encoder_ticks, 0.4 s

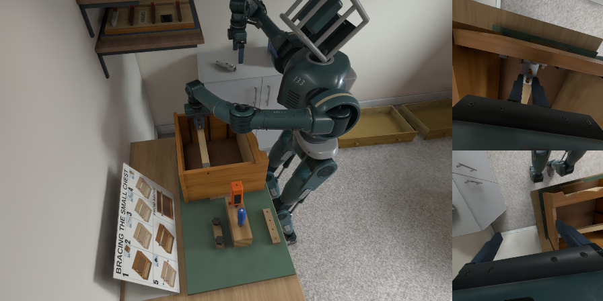R joints 128 71 -87 128 -54 112 -115, 275 -274 1216, -1 0 -100, 0 100 0, 110. L joints 89 -9 -99 57 -85 82 -25, 488 -101 970, -3 -1 -100, -100 0 3, 18. Torso joints 453. Base. Camera 533 853 1850, -12 -66 -75, -98 18 0
3508,2854,1055,3505,1437,3317,736,110,3058,1950,922,2701,1085,2984,1768,18,453,0,0,2048

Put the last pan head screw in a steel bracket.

3509,2854,1055,3505,1437,3317,736,110,3069,1954,929,2707,1090,2992,1770,20,454,0,0,2048
